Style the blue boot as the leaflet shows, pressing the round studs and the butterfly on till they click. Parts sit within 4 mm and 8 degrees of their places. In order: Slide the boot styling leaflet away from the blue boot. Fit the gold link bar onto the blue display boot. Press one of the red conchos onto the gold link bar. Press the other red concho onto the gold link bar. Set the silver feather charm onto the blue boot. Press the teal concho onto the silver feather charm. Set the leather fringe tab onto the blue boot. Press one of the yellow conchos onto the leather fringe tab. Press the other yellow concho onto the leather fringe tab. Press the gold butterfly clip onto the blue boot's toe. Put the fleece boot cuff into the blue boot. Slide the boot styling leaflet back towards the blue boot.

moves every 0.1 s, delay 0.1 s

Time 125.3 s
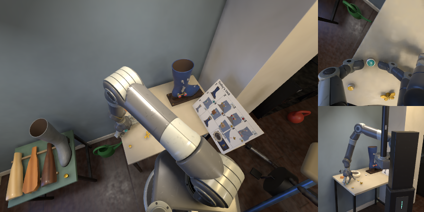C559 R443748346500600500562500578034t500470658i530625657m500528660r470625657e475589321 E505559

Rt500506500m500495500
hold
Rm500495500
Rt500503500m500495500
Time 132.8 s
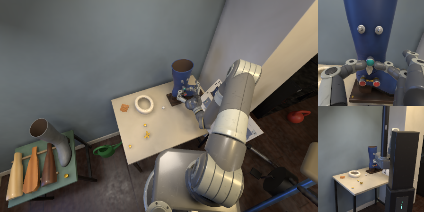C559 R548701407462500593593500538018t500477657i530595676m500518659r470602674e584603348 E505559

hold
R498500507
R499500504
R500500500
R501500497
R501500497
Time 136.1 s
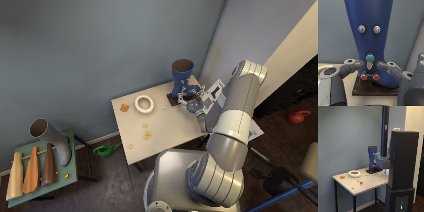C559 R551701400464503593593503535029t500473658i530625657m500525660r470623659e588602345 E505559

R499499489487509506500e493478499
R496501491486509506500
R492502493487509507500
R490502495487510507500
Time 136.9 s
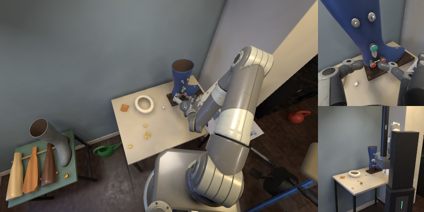C559 R544704394488536593595531500035t500470658i530625657m500528661r470623659e582587344 E505559

R476505501488511507500e477485503
R474505502488511507500e477486502
R472505502488511508500e477487502
R470504503489511508500
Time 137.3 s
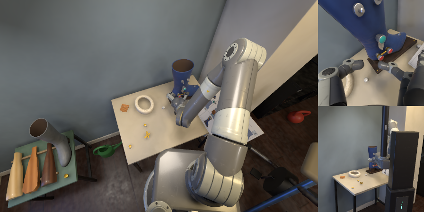C559 R534706394498551586589540478035t500470658i530625657m500528661r470623659e573580345 E505559

R468505504489511508500
R466505503488512508500
R465504503489512508500
R463504503489512508500
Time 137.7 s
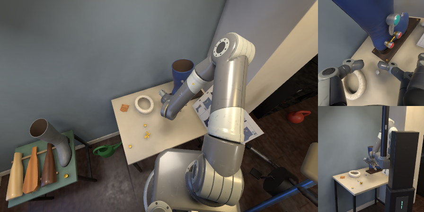C559 R519709395506565575577545455035t500470658i530625657m500528661r470623659e562577346 E505559

R461505504489512508500
R460506504490512508500
R459507502490512508500
R458506502490512508500e479508504
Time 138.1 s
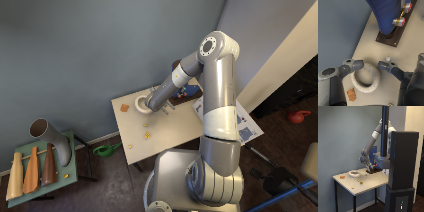C559 R502712396510577563561545435035t500470658i530625657m500528661r470623659e551576347 E505559

R457506502490512508500e481511505
R457508502489512508500e481515506
R456509503490512508500
R456510502490512508500
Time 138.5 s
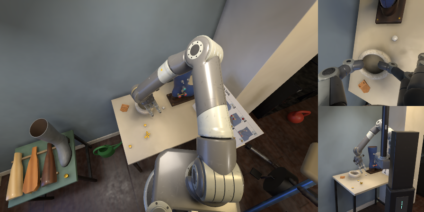C559 R482716397511587547541539418035t500470658i530625657m500528661r470623659e541581350 E505559

R456510502490512508500e479525506
R455511503490513507500e479530506
R455513503490513507500
R455513503491512507500
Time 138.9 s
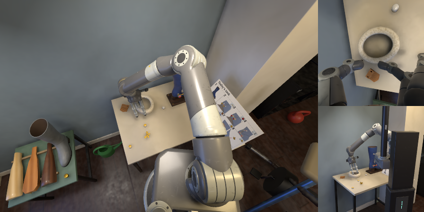C559 R462721397509595531519529406035t500470658i530625657m500528661r470623659e531592352 E505559

R457514504491513507500
R460515504490513506500
R466518504490513506500
R473520504491513506500
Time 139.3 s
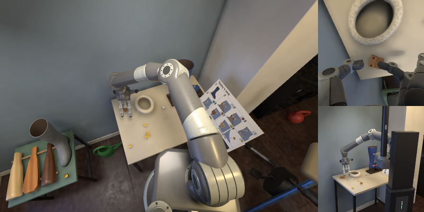C559 R443728398505599514497514401035t500470658i530625657m500528661r470623659e518608352 E505559

R481520504492513505500
R490517502493511503500
R496512501495507502500
R499505501
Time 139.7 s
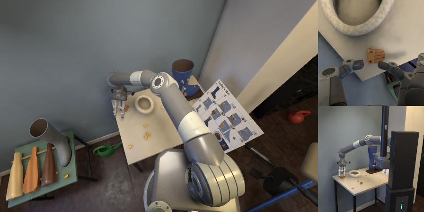C559 R436736399501600500479500402035t500470658i530625657m500528661r470623659e509623349 E505559

hold
hold
hold
hold
R499506500
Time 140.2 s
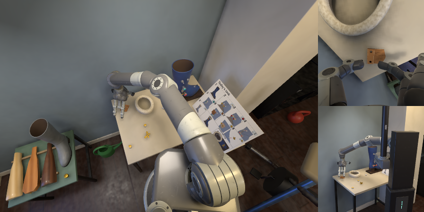C559 R435737399500600500478500403035t500470658i530625657m500528661r470623659e509625349 E505559

R498512500
R497517499
R497518499
R499516500
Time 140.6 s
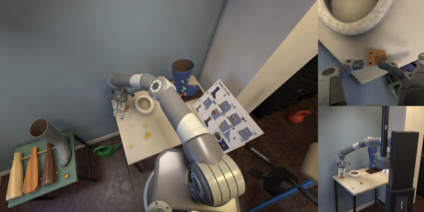C559 R435742399500600499478499403035t500470658i530625657m500528661r470623659e507629347 E505559

R500512501
R500509500501500501500
R500507499
R500503500
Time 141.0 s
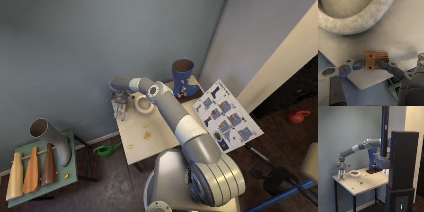C559 R434748399500600500478500402035t500470658i530625657m500528661r470623659e505634345 E505559

hold
R500500500
Rt500506500m500495500r500502498
Rt500507500
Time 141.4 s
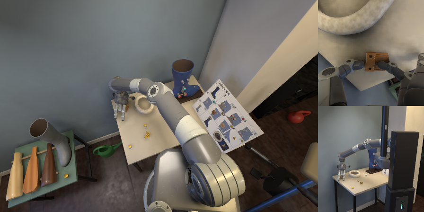C559 R434749399499600500478500402035t500470658i530625657m500528661r470623659e504635345 E505559

Rm500494500
Rm500494500
Rt500502500m500494500
Rt500503499m500494499
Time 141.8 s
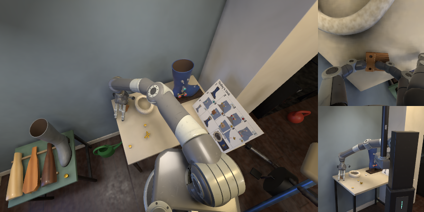C559 R434749399499600500478500402021t500476659i530625657m500520661r470622660e505635345 E505559

Rt500503499m500494499
Rt500500499m500498499
Rt500502498i500496504m500494497r500500499
Rt500505496i500493506m500491495r500496503
Ri500493506m500491495r500493506
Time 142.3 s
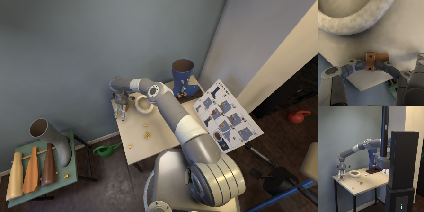C559 R434749399499600500478500402018t500476658i530621660m500518660r470618663e505635345 E505559

Rt500507497i500492506m500489495r500494505
Ri500492506r500495503
Ri500492506r500495503
Ri500492505m500490495
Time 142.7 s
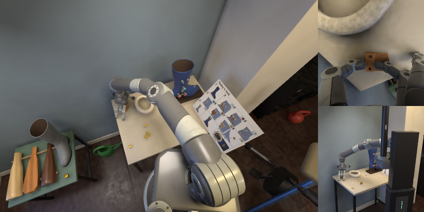C559 R434748399499600500478500402018t500476659i530613666m500517660r470611668e505635345 E505559

R501500501t500507496i500492505r500499501
R501497501i500493504
R501492501i500492505
R501483501501499500500
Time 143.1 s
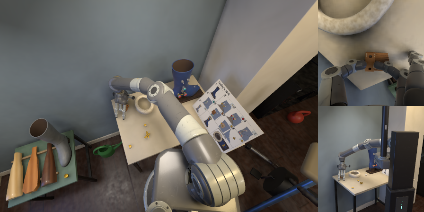C559 R434747399499600500478499402018t500476659i530605671m500517660r470608670e505634345 E505559

R504475501501499501500i500495502
R514469502503498503500e532468517
R523465503504496504500
R533465505505494504500i500496502
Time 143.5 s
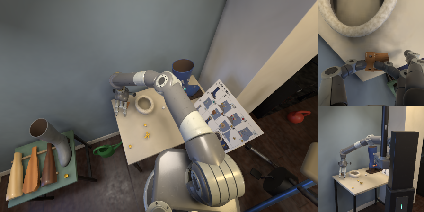C559 R439736400496600504481503402018t500476658i530598675m500517660r470608670e514623350 E505559

R540469505508492504500
R544474505510490503500
R545477504512489503500e551464500
R544480503513489502500e548467496
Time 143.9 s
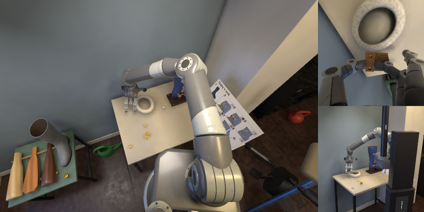C559 R456722403489598517494516402018t500476658i530595676m500517660r470608670e536604355 E505559

R541483501513489502500
R539486500514490501500
R538488498514490501500e535477489
R538489496514491501500e541487489
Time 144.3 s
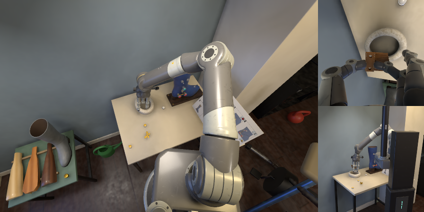C559 R476714404481591538511540409018t500476658i530595677m500517660r470608670e559586351 E505559

R539490495514492501500e547496488
R540490494515492501500e554506486
R542490492516493502500e562515482
R545489491517493502500e569521475
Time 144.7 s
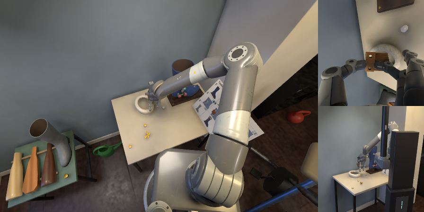C559 R492710401475582552519557420018t500476658i530595677m500517660r470608670e576586346 E505559

R548487489518494502500e571525467
R547486488518495503500e570527459
R546484488517496503500e567528451
R546483488517497503500e561527445
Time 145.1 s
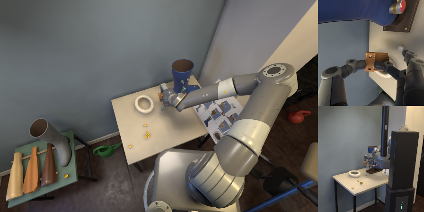C559 R512704396467565569523576439018t500476658i530595677m500517660r470608670e605595332 E505559

R545482488516498504500
R544481488516499504500
R544479488516499504500
R543479489516500505500e535531423
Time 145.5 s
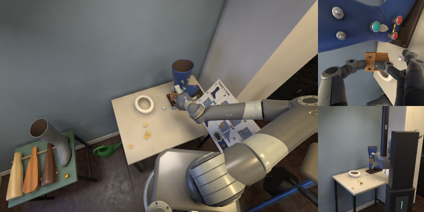C559 R531694391462545581520589460018t500476658i530595677m500517660r470608670e629605306 E505559

R540480491517501506500e526538424
R535481494517502507500
R528485498517503508500e507554437
R520489502516503508500
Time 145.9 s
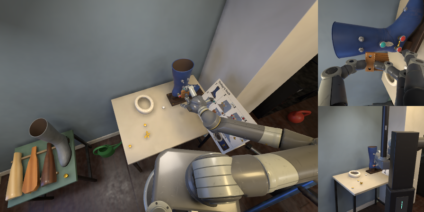C559 R547683387461520590510598482018t500476658i530595677m500517660r470608670e641618274 E505559

R511495506513503507500
R505499507510503506500
R501500504506502504500
hold
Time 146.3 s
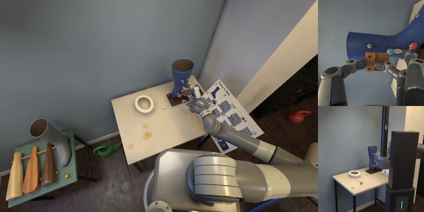C559 R551681389463501593500600499018t500476658i530595677m500517660r470608670e640639259 E505559

hold
hold
R500500501
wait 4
R500500504
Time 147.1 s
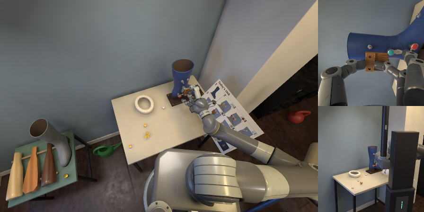C559 R551681389464500593499600500018t500476658i530595677m500517660r470608670e639642259 E505559

R499500509499500499500
R498500514498500499500
R497499516498501499500
R497499515498501499500
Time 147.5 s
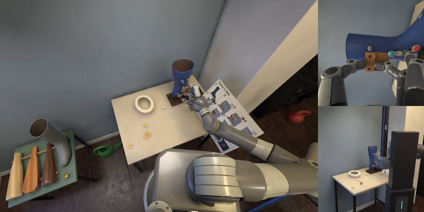C559 R551681394464501593501600499018t500476658i530595677m500517660r470608670e639641265 E505559

R497499513
R498499510
R498500507
R498501505
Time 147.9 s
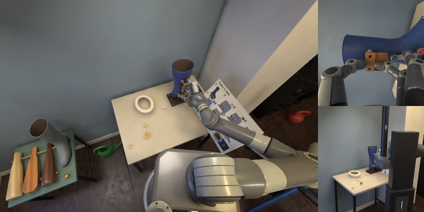C559 R550681399464503593501600497018t500476658i530595677m500517660r470608670e638641270 E505559

R498500504
R498499503
R499500503
R499500503
